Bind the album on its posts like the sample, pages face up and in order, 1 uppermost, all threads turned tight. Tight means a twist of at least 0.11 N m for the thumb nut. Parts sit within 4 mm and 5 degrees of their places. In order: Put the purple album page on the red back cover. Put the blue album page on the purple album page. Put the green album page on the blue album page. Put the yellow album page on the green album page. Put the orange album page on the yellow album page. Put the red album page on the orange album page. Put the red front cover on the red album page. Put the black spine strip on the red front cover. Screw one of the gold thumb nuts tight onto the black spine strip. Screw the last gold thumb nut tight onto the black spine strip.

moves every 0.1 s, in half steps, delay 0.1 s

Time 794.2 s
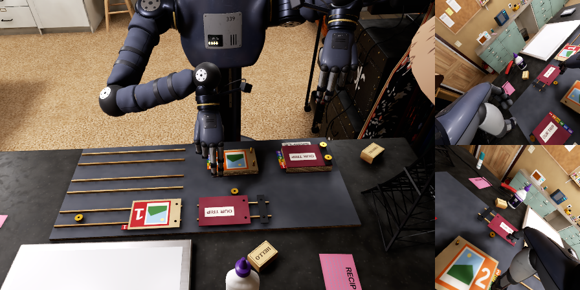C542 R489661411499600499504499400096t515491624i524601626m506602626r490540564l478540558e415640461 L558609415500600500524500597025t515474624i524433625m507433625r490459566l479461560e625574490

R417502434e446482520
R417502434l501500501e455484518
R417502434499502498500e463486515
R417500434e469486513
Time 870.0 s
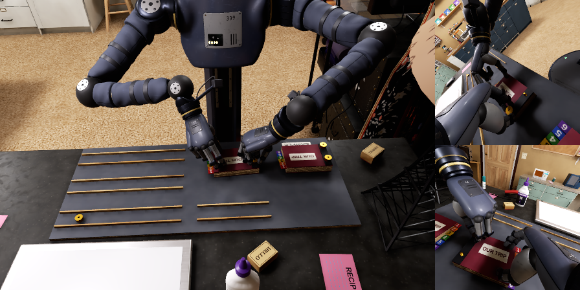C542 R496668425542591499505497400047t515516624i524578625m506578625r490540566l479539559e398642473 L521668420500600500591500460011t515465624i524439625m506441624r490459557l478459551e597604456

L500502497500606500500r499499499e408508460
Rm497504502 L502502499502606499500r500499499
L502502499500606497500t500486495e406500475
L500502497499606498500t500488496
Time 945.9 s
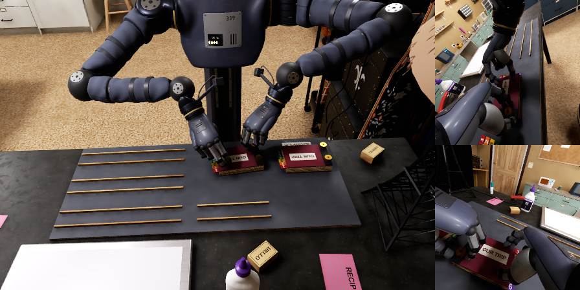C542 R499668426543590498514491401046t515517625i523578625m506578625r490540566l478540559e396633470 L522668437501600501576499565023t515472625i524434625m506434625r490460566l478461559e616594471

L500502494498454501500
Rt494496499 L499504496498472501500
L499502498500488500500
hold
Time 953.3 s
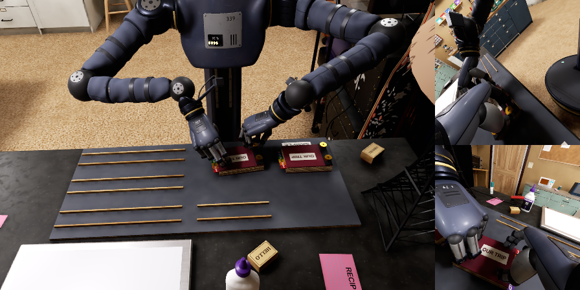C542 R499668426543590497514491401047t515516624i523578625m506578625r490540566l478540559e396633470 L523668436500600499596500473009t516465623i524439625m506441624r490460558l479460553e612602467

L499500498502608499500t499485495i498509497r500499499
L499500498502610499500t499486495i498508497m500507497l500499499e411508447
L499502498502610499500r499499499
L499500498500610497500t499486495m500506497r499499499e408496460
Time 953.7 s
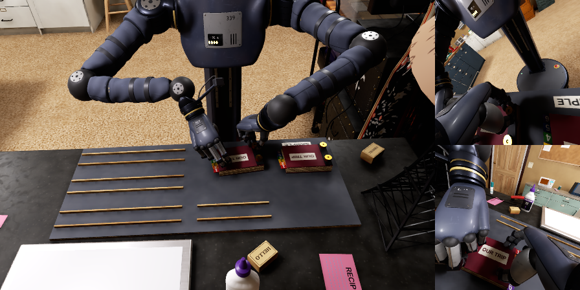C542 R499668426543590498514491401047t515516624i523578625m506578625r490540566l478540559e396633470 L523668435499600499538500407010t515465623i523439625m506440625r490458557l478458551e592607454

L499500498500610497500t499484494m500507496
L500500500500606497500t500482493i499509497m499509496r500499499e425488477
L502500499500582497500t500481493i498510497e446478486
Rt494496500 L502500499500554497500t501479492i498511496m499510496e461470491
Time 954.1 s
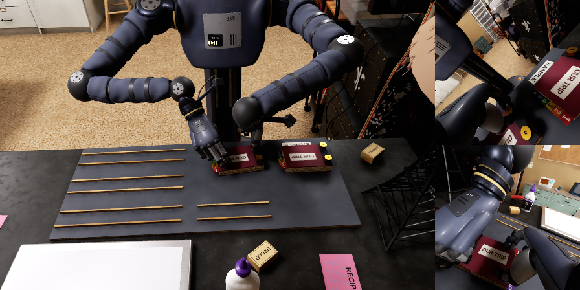C542 R499668426543590498514491401047t516516624i523578625m506578625r490540566l478540559e396633470 L522668435499600500466499406010t515465623i524440625m505440624r490457556l478458551e577604449

L502500499500528497500t501482493i498510497m500509496
Lt500487496i499507498m501506498
L502500499500502500500t500488496
Li499506498
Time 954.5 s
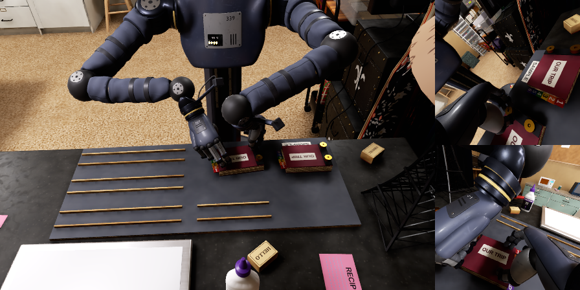C542 R499668426543590498514491401047t516516624i523578625m506578625r490540566l478540559e396633470 L522668436499600500455500411011t514466624i524440625m506440625r490457556l478458551e575601448

Lt500491497i499505498m500505498
L500500497500498500500t500496499i500502499m500502499
Rt493496500 L500500497500490500500t500501500i500499500m500499500
L502500499500454500500t500502500i500498500m500498500
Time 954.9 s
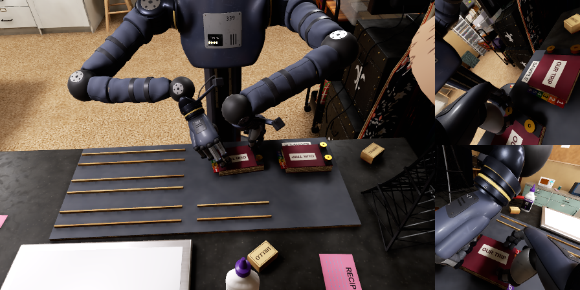C542 R499668426543590498514491401047t516516624i523578625m506578625r490540566l478540559e396633470 L522668436499600500457500410013t514467624i524439625m506439625r490457556l478458551e575601448

L502500499500414500500t500503500i500497500m500497500e551504514
L503500497500394500500t500503500i500497500m500497500
L503500497500390500500e583504529
L502502499501390502500r500502502l500501501
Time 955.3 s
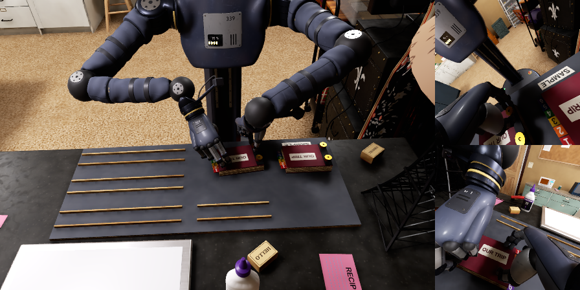C542 R499668426543590498514491401047t516516624i523578625m506578625r490540566l478540559e396633470 L523668436500600499529499404019t514470624i524436625m506436625r490457556l478458551e589603453

L502500499501390502500t501502500m500499500r500502506l501502505e586492542
L502500499500390500500i500499500r500500505l500501504
L502500499498392501500r500501503l501502504e578476552
L502502499498400501500r500500502l501502503
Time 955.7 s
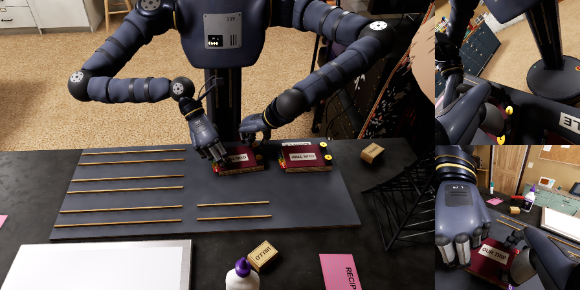C542 R499668426543590498514491401047t516516624i523578625m506578625r490540566l478540559e396633470 L523668436501600500590499457022t515472624i524435625m506435625r490459561l478460555e607600463

L500502500498408501500r500500502l501501503e544456539
Rt493497501 L499500498498420501500r500500502e519440526
L499500498501438502500r500500502
L500502500501450502500r500500502l500500502
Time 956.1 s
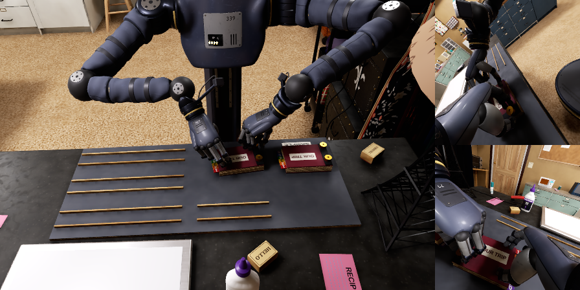C542 R499668426543590498514491401047t515516624i523578625m506578625r490540566l478540559e396633470 L523668436501600499599499511022t515472624i524434625m506435625r490459563l479461558e612591468

L502502499500454500500r500500502
L500500500500454500500l500500501e490464503
L498502501503450500500e508508504
L499502498501444502500e521552503
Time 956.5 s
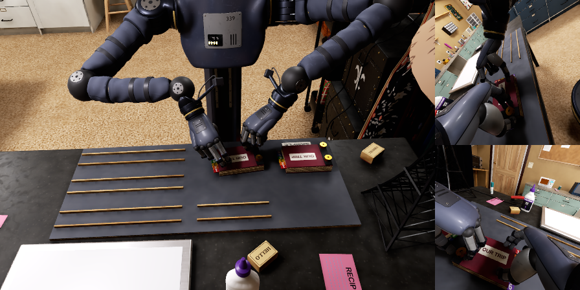C542 R499668426544590498514491401046t516517625i523578625m506578625r490540566l478540559e396633470 L523668437501600501587499549022t515472624i524434625m506435625r490459565l479461560e612583470

Rt493495499 L500502494500440500500e521576500
L500502494500440500500e512574495
L500500494498450501500e499558493
Rt494495500 L500502494497466500500
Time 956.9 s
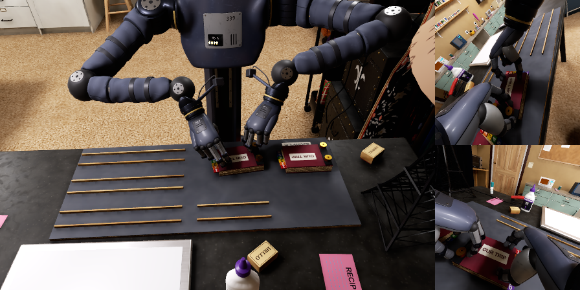C542 R499668426543590498514491401047t515516624i523578625m506578625r490540566l478540559e396633470 L523668436500600500559500580022t515472624i524434625m506435625r490459565l479461560e615598469

L500504497500482500500
hold
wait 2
Lt500497500i500504500m500505500
hold
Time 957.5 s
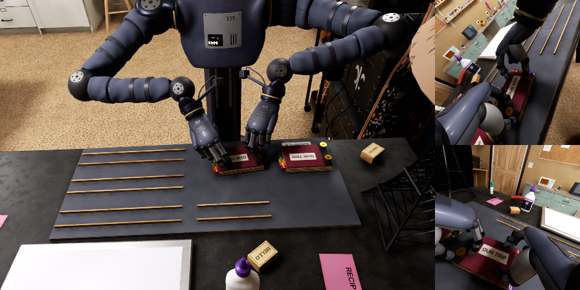C542 R499668426543590498514491401047t515516624i523578625m506578625r490540566l478540559e396633470 L523668436500600500553500585022t515472624i524434625m506435625r490459565l479461560e614600468

Rt494496501 L500502497500506500500t500497500i500504500m500505500
L500502497500514500500t500497500i500503500
L502502499502534499500t500502500i499500500m500501500
L502502499502558499500t501487496i499506498m500507497r500500499l500500499e512464514
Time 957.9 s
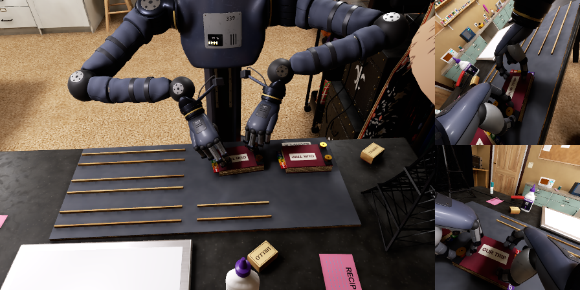C542 R499668426543590498514491401047t516516624i523578625m506578625r490540566l478540559e396633470 L523668436500600500560500580015t515469624i524439625m506439625r490459565l479461560e615598469

L502502499502568499500t502476491i498511496m499512494r500500497l501500497
L502502499501564502500t503473489i498514495m499514493
L499500498501560502500t503472488i497515494m499514493r500500497l501499497
L500500497500560500500t503473488r500500497l501500497e499514496
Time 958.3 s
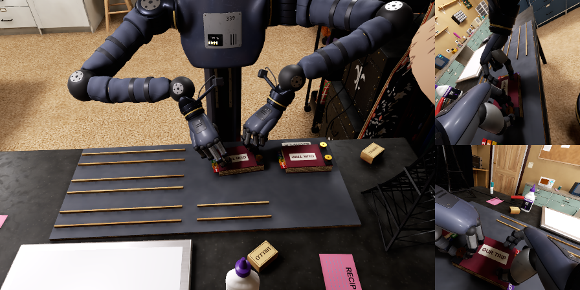C542 R499668426544590498514491401047t516516625i523578625m506578625r490540566l478540559e396633470 L523668436501600500590499544010t516466623i524439625m506442624r490459563l479461557e615591470

L499500498500562500500t503475489m500511494e503552495
L499500498500572500500t502477490i498514495m500510495r500500497l500500498e495576488
Rt493495500 L500500500501580502500t502478491i498513495m499509496l500500498e482580481
L502500499501590502500t501481493i499512496m499508497r500499497l500500498
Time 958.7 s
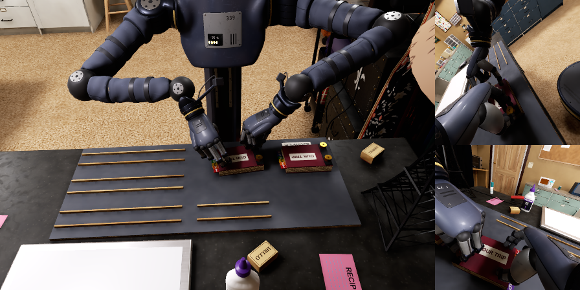C542 R499668426543590498514491401047t516516625i523578625m506578625r490540566l478540559e396633470 L523668436501600499600499502010t516466623i523439625m507442624r490460560l479461554e614601469

L502500499500602500500t500483494i499511496m499507497l500499498
L499502498500608500500t500485495
L502502499500608500500t500486496i498510497m500506497r499499499e418506449
Rt493495499 L502500499500608500500t501487496i498508497l500499499
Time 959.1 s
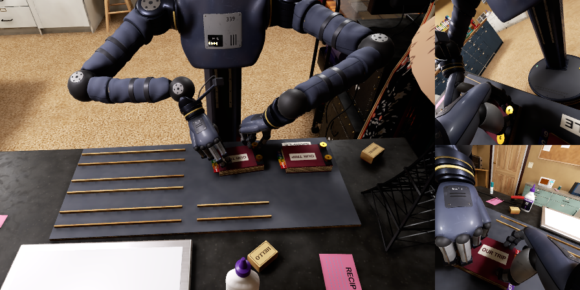C542 R499668426544590498514491401047t516516625i523578625m506578625r490540566l478540559e396633469 L522668436500600499575500434010t515466623i524439625m505442625r490459557l479460552e603611460

L500500497499608498500m500505497r500499499e413484459
L500502497500608497500t501488495r500499499l500499499
L502502499500608497500e423470474
Rt493496500 L503500497500588500500t501484494i498511496m500508496e442458481
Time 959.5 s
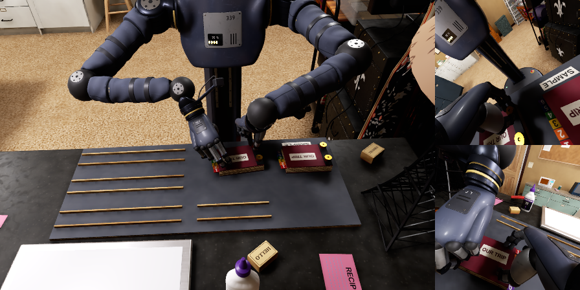C542 R499668426543590498514491401047t516516624i523578625m506578625r490540566l478540559e396633470 L522668436499600500503500400011t515466623i524439625m506441624r490458556l478459551e584609451

Re501512502 L502500496500560500500t502477491i498513495m500510495e460456490
L502500496500532500500t503473488i497516494m500512494e474470494
Rt493496501 L502500496500512500500t503472488m500513494
Li497517494
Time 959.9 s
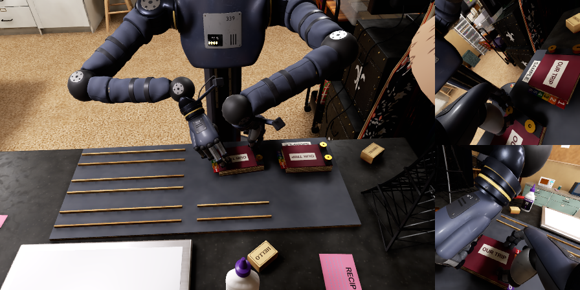C542 R499668426544590497514491401047t516516623i523578625m506578625r490540566l478540559e396633470 L522668436499600500454500411010t515465623i523439625m506442624r490457556l478459551e574601448

Lt503474489
Lt503477491i498515495m499511496
L502500496500496500500t501488496i499507498m499505498
L502500496500494500500t500500499i500499500m500500499
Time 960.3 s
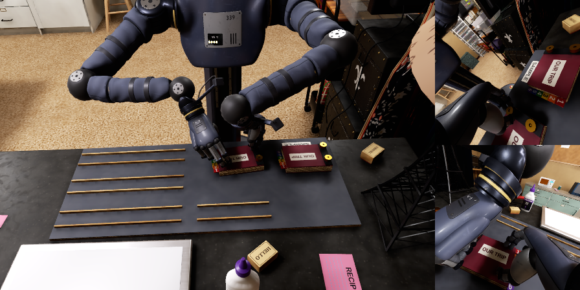C542 R499668426544590497514491401046t516517624i523578625m506578625r490540566l478540559e396633470 L522668436500600500454500411010t515466623i523439625m507442625r490457556l478459551e574601448

L502500496498466501500t500501500i500498500m500498500
Re501510502 L503500497498422501500t500502500i500497500m501497500e546504511
Rt492495500 L503500497500396500500t500503500i500497499m500498499
L503500497500388500500m500499499e579506525
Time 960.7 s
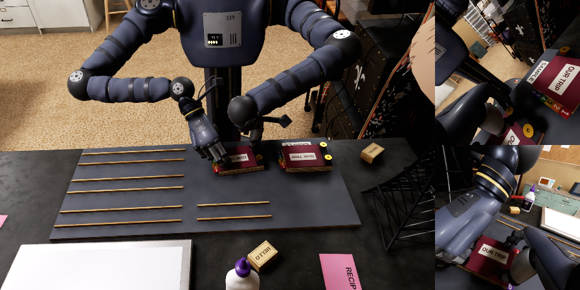C542 R499668426544590497514491401047t516516624i523578625m506578625r490540566l478540559e396632469 L522668436500600499490499401016t514469623i523436625m507438625r490457556l478459551e582602450

L503502497501386502500i499500500
L502502499500386503500i500501500e594498543
L502500499500386503500
L502500499501386502500e585478554
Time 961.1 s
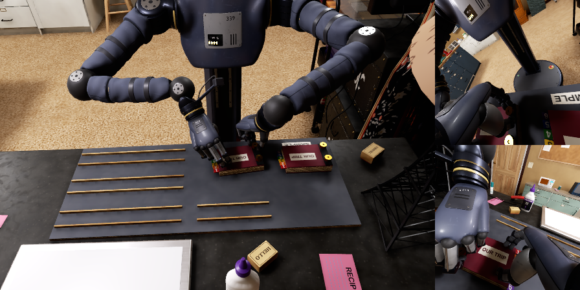C542 R499668426544590498514491401047t516516624i523578625m506578625r490540566l478540559e396632469 L523668436501600499567498426019t514470623i523436625m507437624r490457556l478459551e601601459

L499500498501390502500
L499500498500398503500
L499500498500410503500e531440534
L499498498500430503500
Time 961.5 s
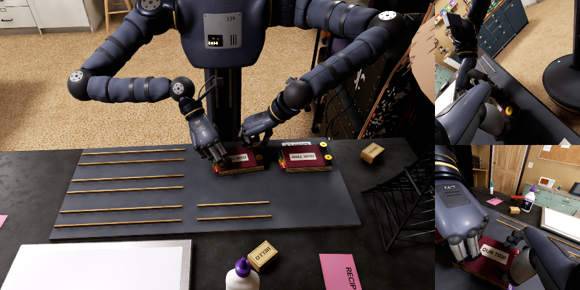C542 R499668426544590497514491401047t516516624i523578625m506578625r490540566l478540559e396633469 L523668436502600499599498486019t514470623i523436625m507437624r490457556l478459551e611596466

Rt493496500 L499498498500448503500e492438509
L499502498501456502500
L500502500500458500500t501501501i500499501m500498501r500502503l501502502e483454501
L498502501502456499500r500502506l501502505e500492503
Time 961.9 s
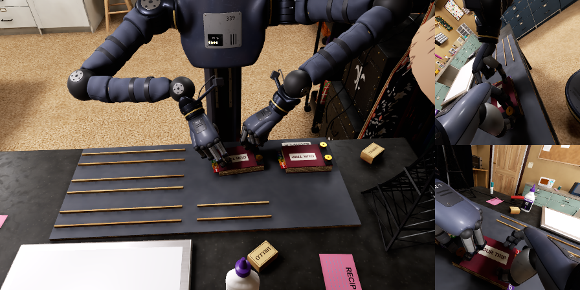C542 R499668426544590497514491401047t515516624i523578625m506578625r490540566l478540559e396632469 L523668436501600500595500530019t514470623i523436625m507437624r490457556l478459551e610582469

L500502500503448500500t501501501m500498501r500502506l500501504e522540505
L500500497500442500500m500498500r500500503l500501503e532570504
L500500494498440501500t500501500r500500502l500500502e520578499
L500500494498446501500r500500502e509566495
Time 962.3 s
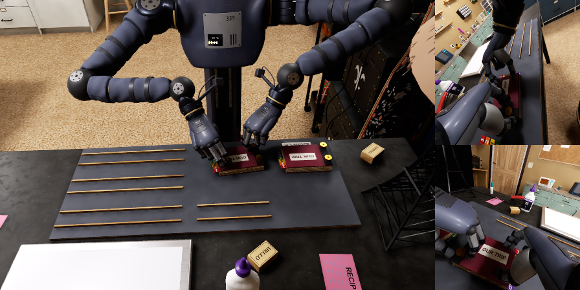C542 R499668426544590497514491401047t515516624i523578625m506578625r490540566l478540559e396632469 L523668437501600501577499563021t515472624i523435626m507435625r490460562l478460555e613588469

L499502496500458500500i501499500r500501503l501500502e498548491
L499504496500474500500r500500502
Lr500500502l500500502
L500500497500498500500l500500502
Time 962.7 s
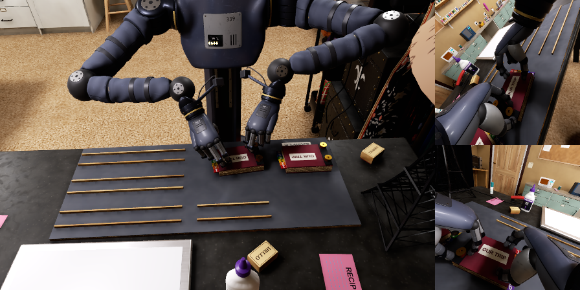C542 R499668426544590497514491401047t516516624i523578625m506578625r490540566l478540559e396633469 L523668436500600500553500585023t515472624i524434626m507434625r490460565l479461558e613598468

Lr500500501
hold
Lt500496500i500506499m500505500
L502502499
L502502499500502500500i500505500m500505500
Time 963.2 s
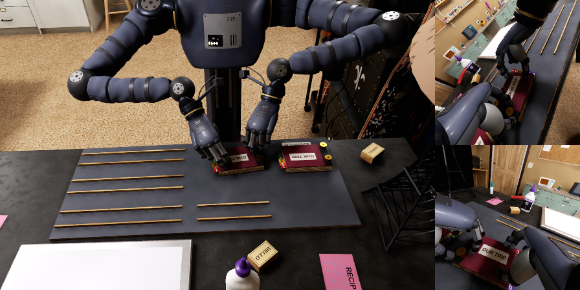C542 R499668426544590497514491401047t516516624i523578625m506578625r490540566l478540559e396633469 L523668436500600500553500585019t515471624i524437625m507436625r490460566l479461560e614598468

L502502499500506500500t500497500
L502502499502522499500t501491497i499504498m499504498r500500499l500500499
L502504499502546499500t502482494i498509497m499508496r500500497l501500497e510472512
L502504499502564499500t502478491i497512495m499511494
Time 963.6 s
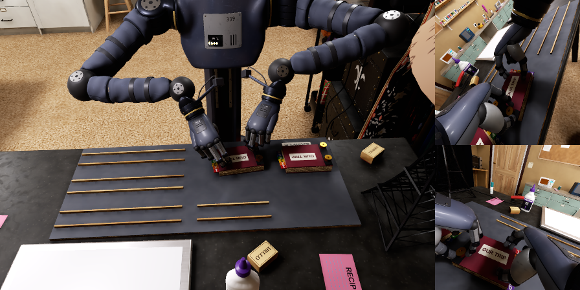C542 R499668426544590497514491401047t516516624i523578625m506578625r490540566l478540559e396633469 L523668436501600500559500580013t515467624i524439626m507439625r490460566l479461559e614598469

L500502497500566500500t501480493m500509496r500500497l501499497
L500500497501562502500t501480492i498512495m500510495r500500497l501500497
Rt493496501 L502500496500558500500m500509496l500500498
L499502496500556500500t501481492i498511496r500500497l500500498e500530494
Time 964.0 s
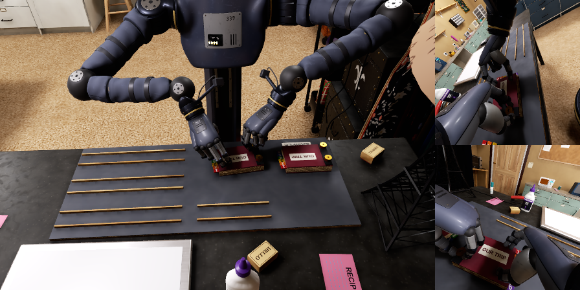C542 R499668426544590497514491401047t516516624i523578625m506578625r490540566l478540559e396633469 L523668436501600500590499545010t516465623i523439625m506441624r490460562l479460556e615590470

L500500497500560500500t500480492i498512496m499510496r500500497l500500498e506566495
L500500497501572502500t501477490l500499498e498586488
L500502497501582502500t500478491r500499498l500499498
L500502497500592500500t500480492m500509496
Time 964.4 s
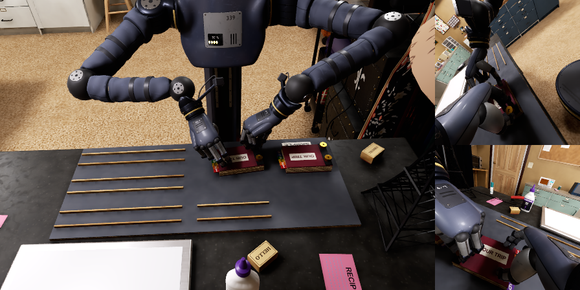C542 R499668426543590497514491401047t516517625i523578625m506578625r490540566l478540559e396632469 L523668436501600500600499499009t516465623i524440625m505441624r490460559l479460553e615602469

Rt493496499 L499502498500602500500t499482493i497511496m501508496r500499498l500499499
L499502498500608500500t499486495i498509497m501507497l500499499
Rt493495499 L500502497500610500500t499491497i498506498m501504498r499499499e413506448
L500502497502610499500t499491497l500499499
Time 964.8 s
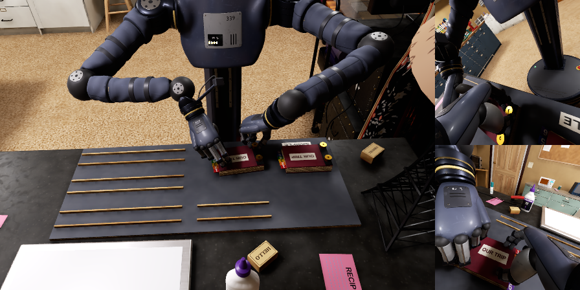C542 R499668426544590498514491401047t516516624i523578625m506578625r490540566l478540559e396632469 L523668436500600499573500431010t515465623i524440625m506441624r491459557l478459551e602609460

L500502497500608497500i499505498r499498499e410482459
L500502497499608498500t499489496i499506498
L500500497500606500500t500485495i499508497m499507497e428478477
L502500499500584500500e446468483
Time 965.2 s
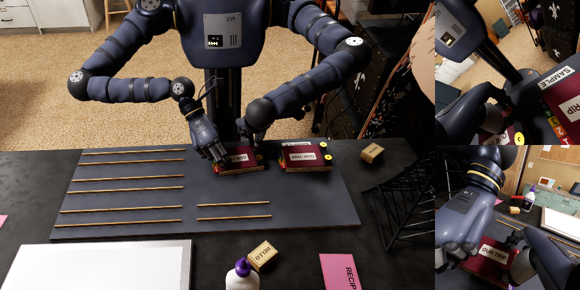C542 R499668426544590497514491401047t516516624i523578625m506578625r490540566l478540559e396633469 L523668436499600499488499401011t515466623i524440625m506440624r490457556l478458551e580606449

L502502499499554498500t500484494
L502500499500526500500t501483494i498509497m500509496e480486496
Rt492496500 L502500499502508499500
Lt501482493i498510497
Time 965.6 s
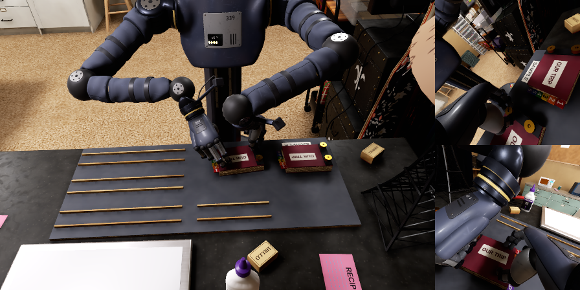C542 R499668426544590497514491401047t516516624i523578625m506578625r490540566l478540559e396633469 L523668436499600500455499411010t514466623i524440624m505441624r490457556l478458551e575603448

L502500499500500500500i498509497
Lt501484494i498508497m500508497
Lt501487496i499507498m500507498
L502500499500498500500t500494498i500503499m500503499
